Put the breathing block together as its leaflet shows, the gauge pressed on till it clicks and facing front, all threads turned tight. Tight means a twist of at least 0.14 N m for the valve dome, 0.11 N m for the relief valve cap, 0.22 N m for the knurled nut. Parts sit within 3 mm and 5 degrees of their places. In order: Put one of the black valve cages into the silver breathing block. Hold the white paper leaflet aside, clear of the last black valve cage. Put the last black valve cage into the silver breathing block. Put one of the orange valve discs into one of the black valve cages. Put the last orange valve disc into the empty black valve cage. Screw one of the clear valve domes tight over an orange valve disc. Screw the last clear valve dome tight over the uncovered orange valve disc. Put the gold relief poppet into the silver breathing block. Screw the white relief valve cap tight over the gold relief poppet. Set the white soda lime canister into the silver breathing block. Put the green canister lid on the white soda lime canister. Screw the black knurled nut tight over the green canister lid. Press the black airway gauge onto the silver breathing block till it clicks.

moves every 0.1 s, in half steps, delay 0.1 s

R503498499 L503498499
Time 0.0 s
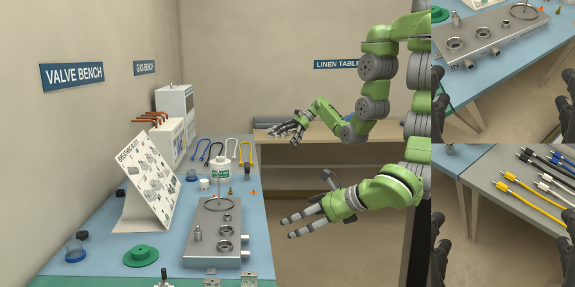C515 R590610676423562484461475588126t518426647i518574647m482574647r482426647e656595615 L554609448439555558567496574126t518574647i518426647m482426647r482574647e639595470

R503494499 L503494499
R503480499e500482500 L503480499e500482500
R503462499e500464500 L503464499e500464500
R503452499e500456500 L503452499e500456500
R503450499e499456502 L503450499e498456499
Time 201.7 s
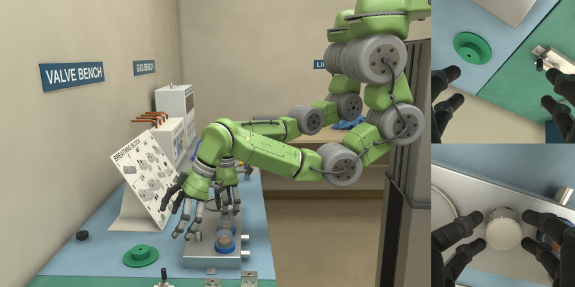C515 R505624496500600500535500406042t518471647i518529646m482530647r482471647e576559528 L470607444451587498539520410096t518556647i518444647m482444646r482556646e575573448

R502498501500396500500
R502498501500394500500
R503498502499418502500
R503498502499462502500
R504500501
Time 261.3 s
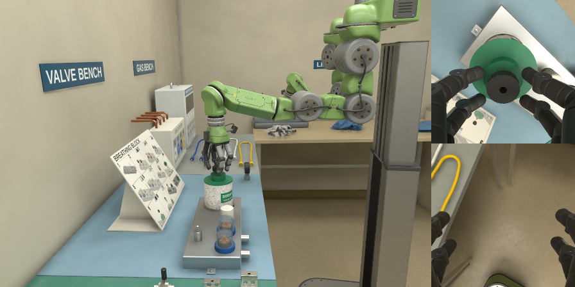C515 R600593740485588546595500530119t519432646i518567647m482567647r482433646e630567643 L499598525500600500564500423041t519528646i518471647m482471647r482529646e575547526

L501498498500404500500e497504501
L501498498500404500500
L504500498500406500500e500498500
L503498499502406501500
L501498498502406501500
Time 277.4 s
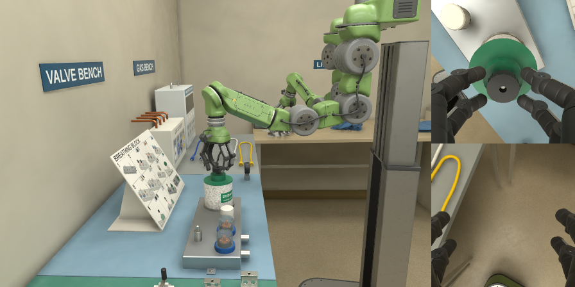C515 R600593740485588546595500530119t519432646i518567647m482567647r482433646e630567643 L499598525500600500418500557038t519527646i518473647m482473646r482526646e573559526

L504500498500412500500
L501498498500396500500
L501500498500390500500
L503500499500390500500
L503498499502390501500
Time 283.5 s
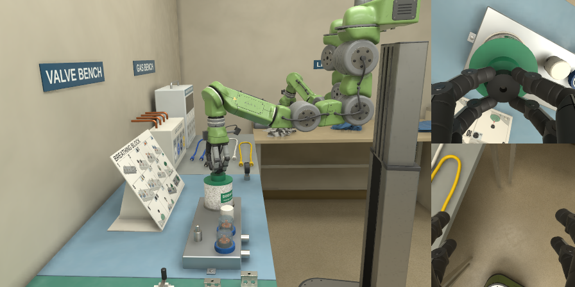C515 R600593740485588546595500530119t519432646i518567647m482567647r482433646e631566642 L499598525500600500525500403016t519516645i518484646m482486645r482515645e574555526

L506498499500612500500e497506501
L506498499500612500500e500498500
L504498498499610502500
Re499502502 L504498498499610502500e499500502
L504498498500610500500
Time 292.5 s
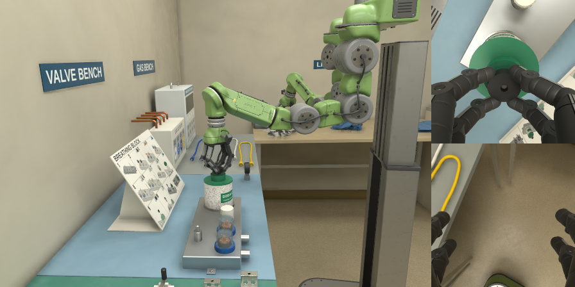C515 R600593740485588546595500530119t519432646i518567647m482567647r482433646e631566642 L499599525500600501411500454013t522513645i518484646m482490644r482513645e574557526

Lm500514492r500483492
Li500520491m500513493
L503496495500512500500t497490495r500484492
L503496495500528500500
L503496495498536499500
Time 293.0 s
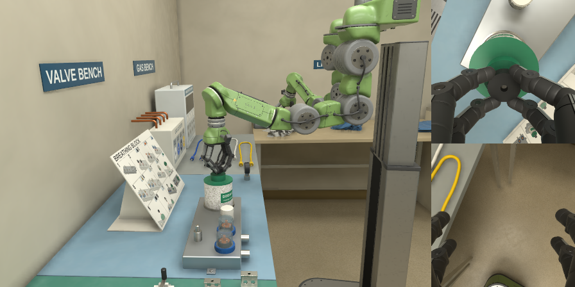C515 R600593740485588546595500530119t519432646i518567647m482567647r482433646e630567643 L499599525500600501408500460013t522513645i518484646m482490644r482513645e573558526

L503496495497538501500t497489495i500522490m500515492r500482492e500494500
L503496495499528502500t496488494i500524489m500516491r500481491
hold
L502496494500504500500
hold
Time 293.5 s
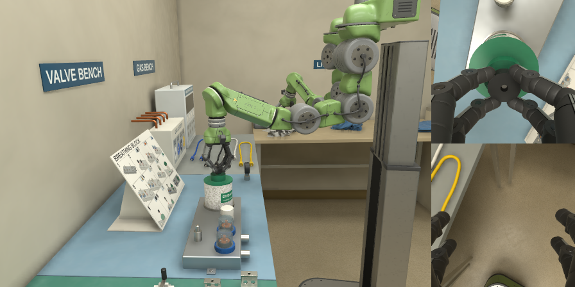C515 R600593740485588546595501530119t519432646i518567647m482567647r482433646e630566643 L499599525500600500402500480013t522513645i518484646m482491644r482513645e574558526

Lt498487494m500516491
Lt498491496i500519492m500511494r500485493
L502494494t498503500i500504498m500496499r500500499
Lt496515502i500489501m500482502r500515502
Lt496518502i500486501m500479502r500518502
Lt497517501i500485500m500479502r500518501
Lt499507500i500492500m500490501r500508500
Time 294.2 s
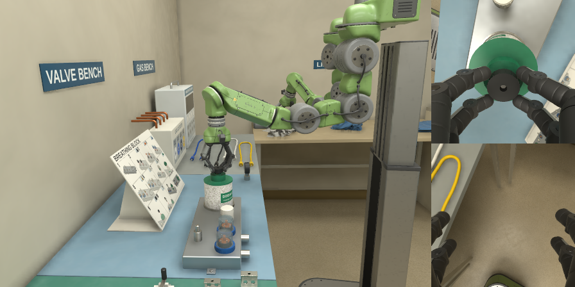C515 R600593740485588546595501530119t519432646i518567647m482567647r482433646e630566643 L499598525500600500402500481033t519525646i518476646m482477646r482523646e573557526

Lt500501500i500498500m500497500r500502500
Lm500501500
L503494499
L503482499
L506468509500490500500m500501500
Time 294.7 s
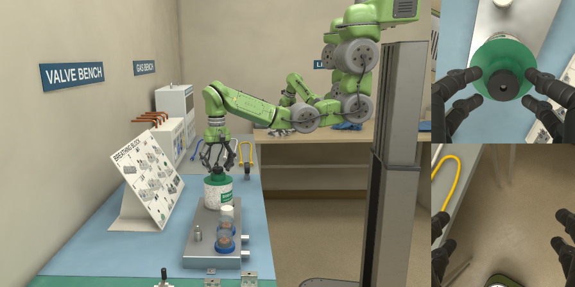C515 R600593740485588546595500530119t519432646i518567647m482567647r482433646e630566643 L499597525500600500402500481046t518531646i518469647m482468646r482531646e573557526

L517454535500464500500
L529452565500438500500
L536470586500418500500
L540490596501406498500e528482530
L540498599501402498500e522502529
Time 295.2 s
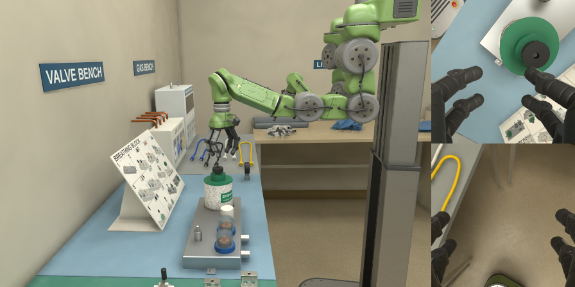C515 R600593740485588546595500530119t519432646i518567647m482567647r482433646e630566643 L505588540499600499424499435046t519531646i518469647m482469646r482531646e578548530

L538500598503402499500e517506528
L538502598503402499500e517504528
L540504596503402499500e513502528
L541510597503402499500e512504529
Re500498500 L540516599503402499500e507508533
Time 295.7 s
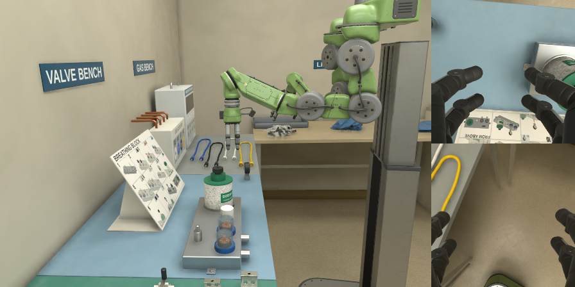C515 R600593740485588546595500530119t519432646i518567647m482567647r482433646e630567643 L515589568499600499506500400046t519531646i518469647m482469646r482531646e584549539

L540526599501402498500e507506533
L540540596503404499500
L540554596503404499500
L537566592503404499500
L535576588502408501500
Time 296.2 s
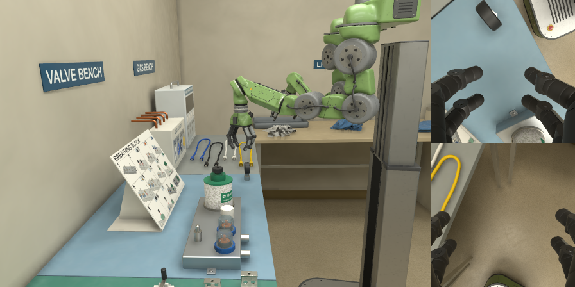C515 R600594740485588546595500530119t519432646i518567647m482567647r482433646e630566642 L526600595500600499583499444046t519531646i518469647m482469646r482531646e586550548

L533580580502420501500
L527568564503436502500
L517548543503454502500
L509524518502476501500
L503506502
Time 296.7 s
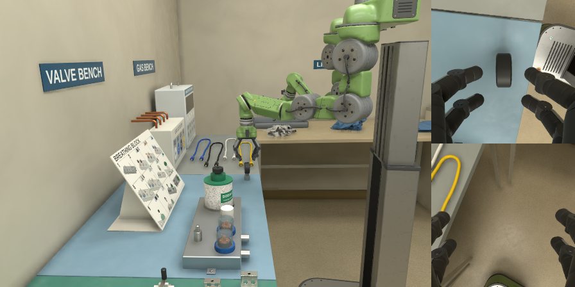C515 R600594740485588546595501530119t519432646i518567647m482567647r482433646e630566642 L533617613500600499600500502046t519531646i518469647m482469646r482531646e586553557

hold
hold
hold
hold
L499500497
hold
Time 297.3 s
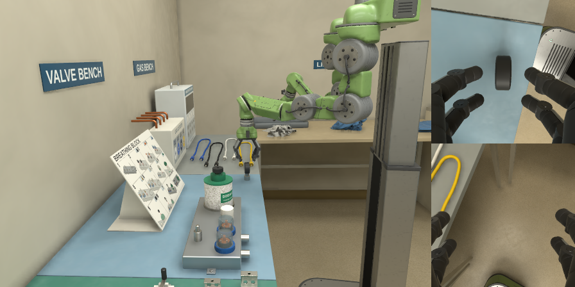C515 R600594740485588546595501530119t519432646i518567647m482567647r482433646e630566642 L533618613500600500600500503046t519531646i518469647m482469646r482531646e586553557

hold
L502516497t500499500i500501500m500501500r500499500
L502536497503500499500t500495500i500505500m500505500r500495500
L502542497
Re499498502 L502536497t500495500i500505500m500505500r500495500e500522500
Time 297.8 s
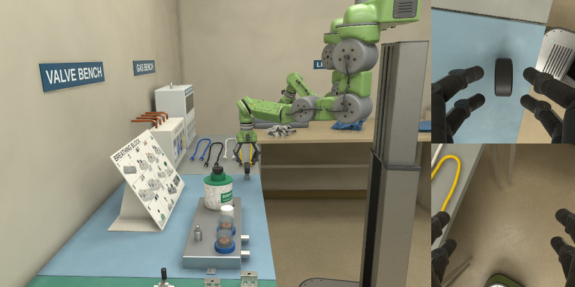C515 R600593740485588546595501530119t519432646i518567647m482567647r482433646e630566642 L533623613500600500600500503041t519528646i518471647m482471646r482529646e586555557

L501528498t500496500i500505500m500505500r500495500
L501518498t500496500i500505500m500505500r500495500
Lt500496500i500505500m500505500r500495500
Lt500496500i500505500m500505500r500496500
L502500497t500496500i500505500m500505500r500496500
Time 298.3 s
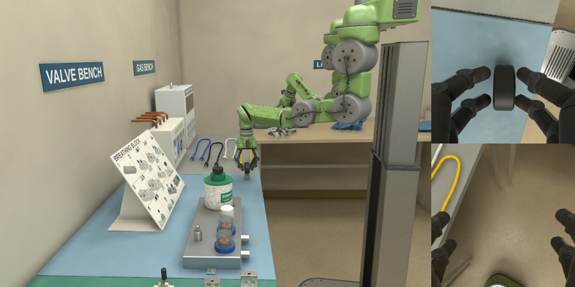C515 R600593740485588546595501530119t519432646i518567647m482567647r482433646e630566642 L533628613500600501600500503027t519522646i518479646m482479646r482521646e586558557

L502500497t500496500i500505500m500505500r500496500
Lt500496500i500505500m500505500r500496500
Lt500498500i500501500m500500501r500495500
Lt500483492i500525488m500525488r500475488
Lt500467480i500546467m500546467r500455468
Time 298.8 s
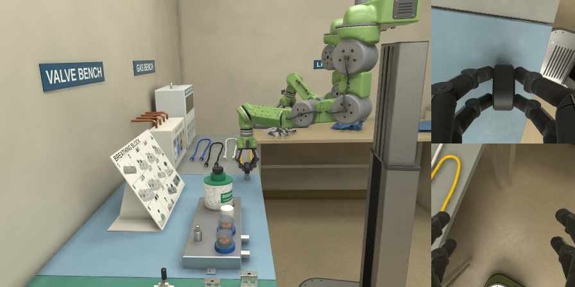C515 R600593740485588546595501530119t519432646i518567647m482567647r482433646e630566642 L533628613500600501600500503019t519518647i518483647m482482647r482517647e586558557

Lt500457467i500556446m500556445r500445448
L501496498t500459469i500555448m500555447r500446450
L501492498m500555449r500447452
L501488498t500460471
L502480497
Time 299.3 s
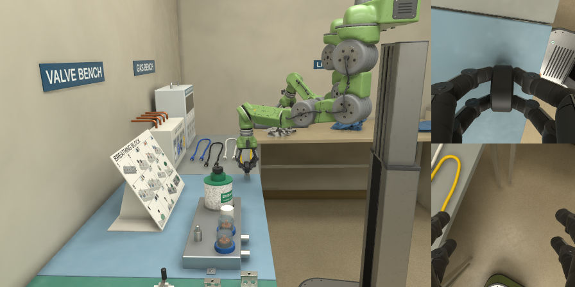C515 R600593740485588546595501530119t519432646i518567647m482567647r482433646e630566642 L533628613500600501600500503014t519514644i518484645m482484645r482515645e586558557

L502472497
L501470498
L502478497
L502486497
hold
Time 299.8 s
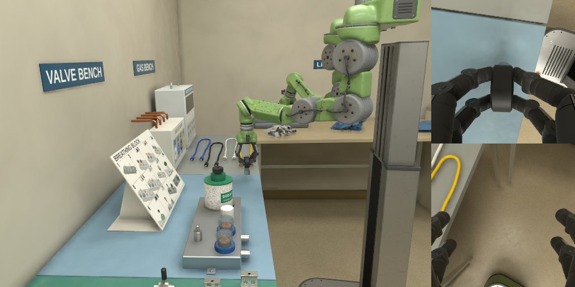C515 R600593740485588546595501530119t519432646i518567647m482567647r482433646e630566642 L533622613500600501600500503014t519514644i518484645m482484645r482515645e586556556

L501498498
hold
L502496494
L500488471
L498478441500502500500
L497468411
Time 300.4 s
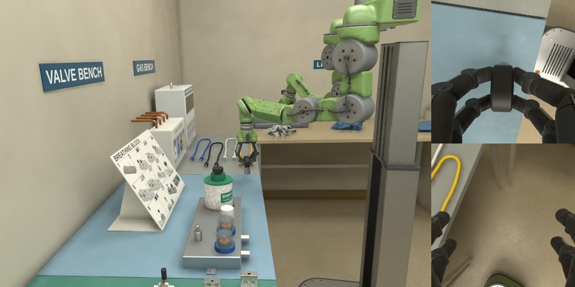C515 R600594740485588546595501530119t519432646i518567647m482567647r482433646e630566642 L532620609500600501600500502014t519514644i518484645m482484645r482515645e587555555

Re499498502 L497460392500502500500e530504441
L496456382
L496456380498502499500
L495456381
L495456381497502501500
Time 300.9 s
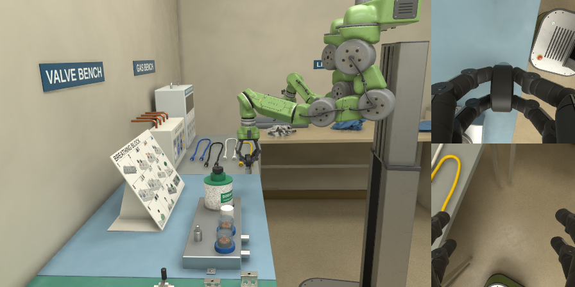C515 R600593740485588546595501530119t519432646i518567647m482567647r482433646e631566642 L531609579500600501600500501014t519514644i518484645m482484645r482515645e596555539

L493458380497504501500
L493458380
L490460378497502498500
L483466378
L473474379498502499500
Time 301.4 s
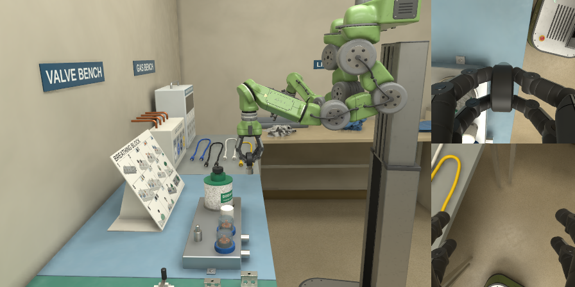C515 R600593740485588546595501530119t519432646i518567647m482567647r482433646e630566642 L529598547500600501600500498014t519514644i518484645m482484645r482515645e601556530

L464480380
L454490381497504501500
L447498385i500555448m500555448r500447453
L440504391
L434510394499502502500
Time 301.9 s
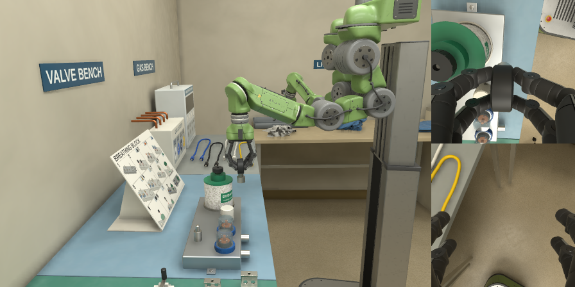C515 R600593740485588546595501530119t519432646i518567647m482567647r482433646e630566642 L517595516500600501600500496014t519514644i518484645m482484645r482515645e592555524

L431514394499504502500
L430514396
L430514396
L429514398498502503500
L429514398498504503500
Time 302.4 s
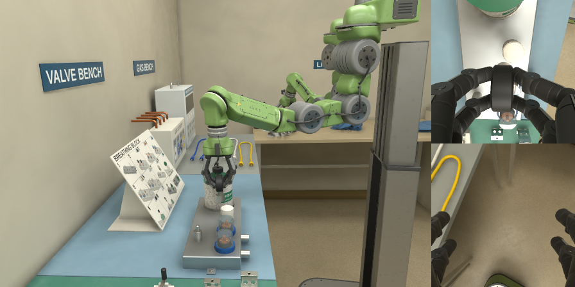C515 R600593740485588546595501530119t519432646i518567647m482567647r482433646e631566642 L498600488501600501600499494014t519514644i518484645m482484645r482515645e571554513

L432512400
L443508416498502503500
L459504439
L479500467t499461472
hold
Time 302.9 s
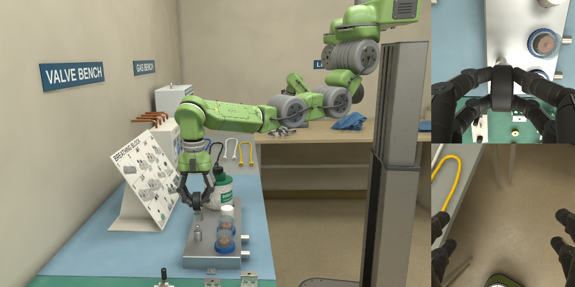C515 R600593739485588546595500530119t519432646i518567647m482567647r482433646e631566642 L483603466501600501600499492014t519514644i518484645m482484645r482515645e553546499

hold
hold
hold
hold
L500500500
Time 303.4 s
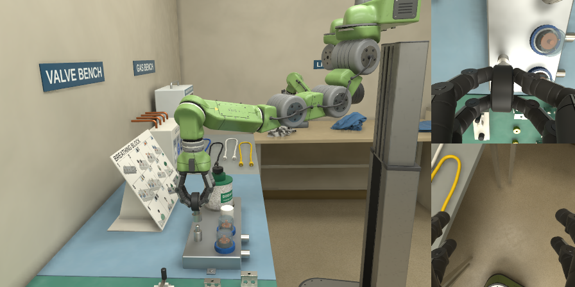C515 R600593740485588546595501530119t519432646i518567647m482567647r482433646e631566642 L483603466500600500600500492014t518514644i518484645m482484645r482515645e553545498

hold
hold
hold
L506502502501500503500
L509506501499500504500
L509512501499500504500
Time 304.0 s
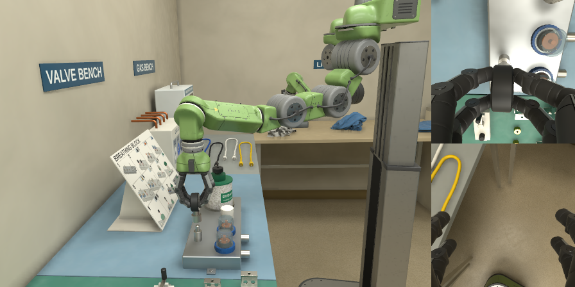C515 R600593740485588546595500530119t519432646i518567647m482567647r482433646e631566642 L482604466499600500600501492014t518514644i518484645m482484645r482515645e553546498

L504518501
L503522499
L502520501
L502518501
L503514499
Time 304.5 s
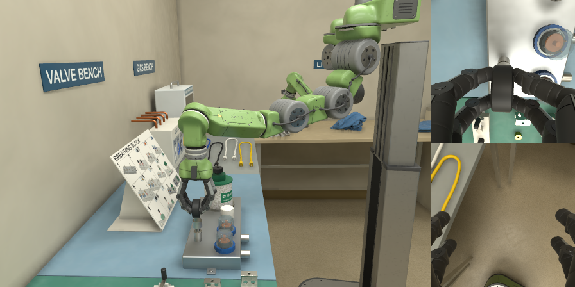C515 R600593740485588546595500530119t519432646i518567647m482567647r482433646e631566642 L483609466497600500600503492014t518514644i518484645m482484645r482514645e555550499

hold
L504500501
hold
hold
hold
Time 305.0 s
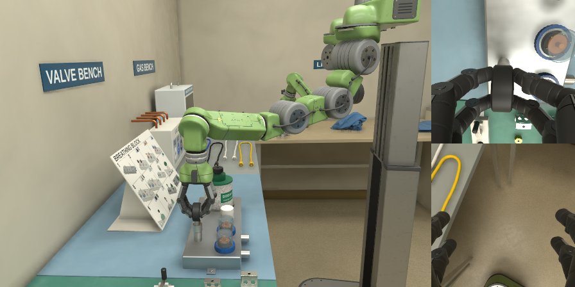C515 R600593740485588546595500530119t519432646i518567647m482567647r482433646e631566642 L483611466497600500600503492014t518514644i518484645m482484645r482514645e555551499

hold
Lt501461473i500555447m500555447r500448454
L506496502
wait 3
L504504501
L504510501
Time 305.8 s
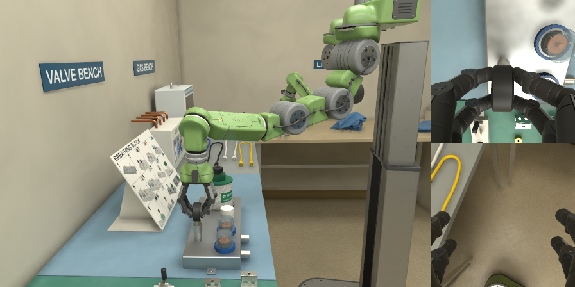C515 R600593740485588546595500530119t519432646i518567647m482567647r482433646e631566642 L483611466497600500600503492014t519514644i518484645m482484645r482515645e556551499

L504516501
L504522501
L504528501
L504536501
L504540501t499460470i500555450m500554450r500447452
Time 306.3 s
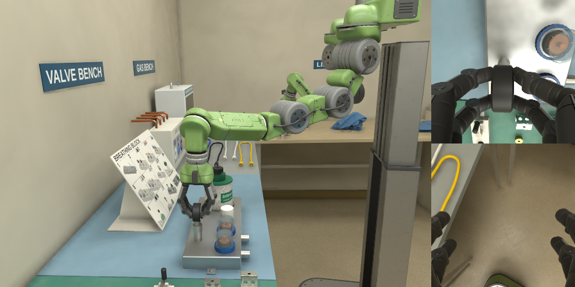C515 R600594740485588546595501530119t519432646i518567647m482567647r482433646e631566642 L483612466496600499600504492014t519514644i518484645m482485645r482515645e555551498

L506546502
L506548502
hold
L506546502
L506546502
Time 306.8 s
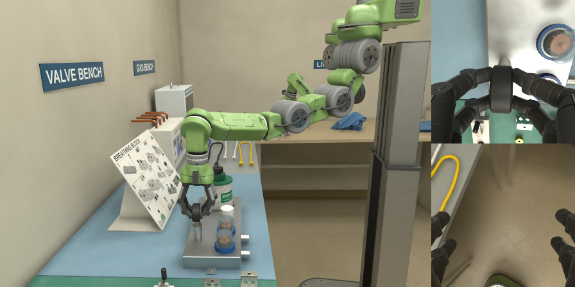C515 R601594740485588545595501530119t519432646i518567647m482567647r482433646e630566642 L483612466495600499600505492014t518514643i518484644m482484645r482514644e555551498

L506544502
L506534502
L506522502
L506510502
L506500502
L506494502
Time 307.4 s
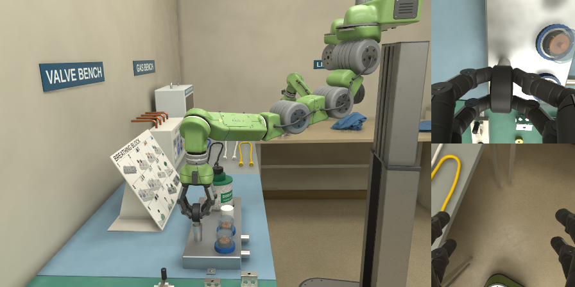C515 R600593740485588546595501530119t519432646i518567647m482567647r482433646e630566642 L483612466496600500600504492014t518514643i518484645m482484645r482514644e555551498

L506490502
hold
hold
L506488502t500469481i500547467m500547466r500456468
Lt500488495i500519492m500519492r500482492
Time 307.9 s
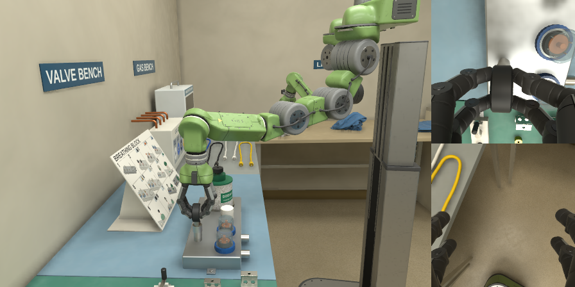C515 R600593739485588546595500530119t519432646i518567647m482567647r482433646e631566642 L483612466497600500600503493014t518514643i518484645m482484645r482514644e556551499

Lt500501500i500501500m500500501r500499500
Li500499500m500499500r500501500
Lt500502499m500500499
Lt500502500i500500499m500500499r500502500
Lt500507501i500496499m500496499r500507500
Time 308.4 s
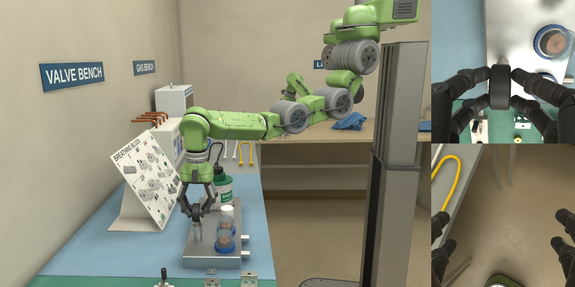C515 R600593740485588546595500530119t519432646i518567647m482567647r482433646e631566642 L484611466497600500600503492021t518516643i518479646m482479646r482516645e556551499

Lt500509502i500493500m500492500r500510501
Lt500508502i500492500m500491500r500509501
Lt500506502i500495501m500495501r500507502
L502498501r500504501
hold
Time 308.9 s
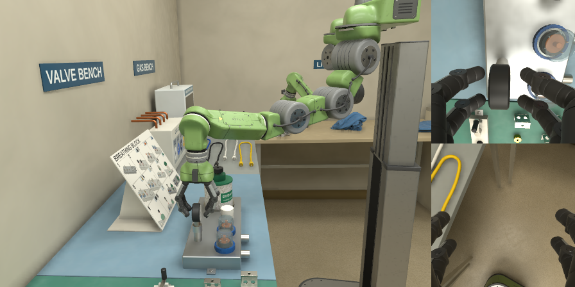C515 R600593740485588546595500530119t519432646i518567647m482567647r482433646e631566642 L484610466497600500600503492040t518527646i518471647m482471647r482527647e555550499

L502496501t500501500m500501500
L502486501i500501500
L502472501
L503458502
L508448513499500504500
L518442545497500515500
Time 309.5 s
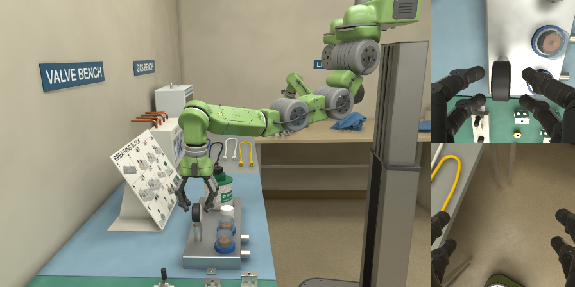C515 R600593740485588546595500530119t519432646i518567647m482567647r482433646e631566642 L483605466497600500600503492040t518528646i518471647m482471647r482528647e555548499

L529436579495500526500
L536434598495500533500
L538436602494500534500
L535438603494500534500
L532444596495500533500
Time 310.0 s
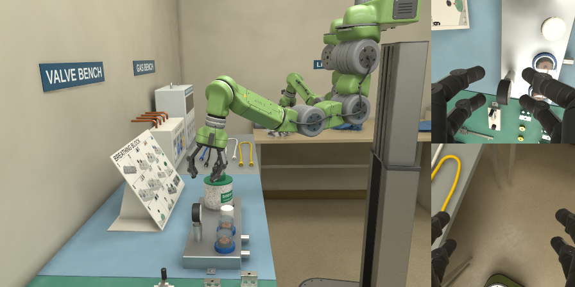C515 R600593740485588546595500530119t519432646i518567647m482567647r482433646e631566642 L490588486473596494596527491040t518528646i518472647m482471647r482528647e574557513

L526454577497500527500
L518468555499500519500
L509484530501502510500
hold
hold
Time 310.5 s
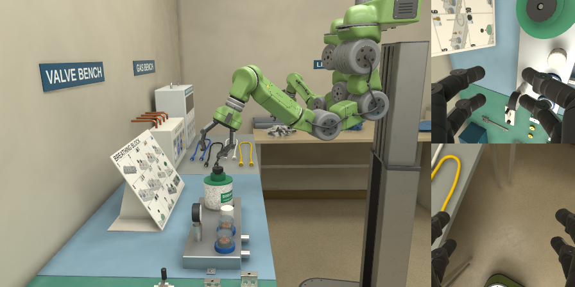C515 R600593740485588546595500530119t519432646i518567647m482567647r482433646e630566642 L495577505452587491588547490040t518528646i518472647m482471647r482528647e589563522

hold
L504498498
hold
hold
hold
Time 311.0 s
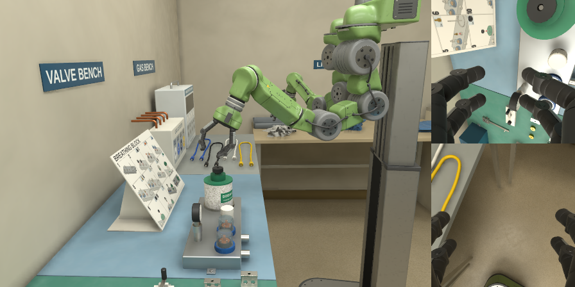C515 R600593740485588546595500530119t519432646i518567647m482567647r482433646e630566642 L495577505452588492588547490040t518528646i518472647m482471647r482528647e589563522

hold
hold
hold
hold
hold
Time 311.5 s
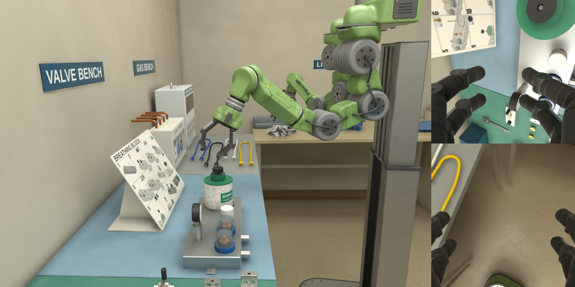C515 R600593740485588546595500530119t519432646i518567647m482567647r482433646e630566642 L495577505452588492588547490040t518528646i518472647m482471647r482528647e589563522

hold
hold
hold
hold
hold
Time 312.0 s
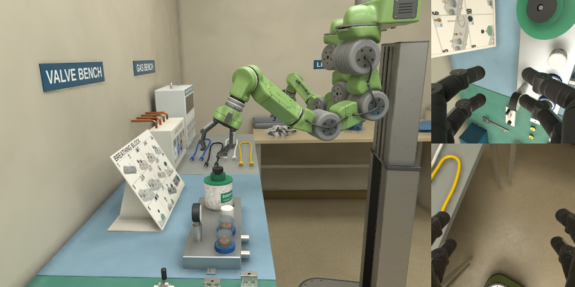C515 R600593740485588546595500530119t519432646i518567647m482567647r482433646e631566642 L495577505452588492588547490040t518528646i518472647m482471647r482528647e589563522

done
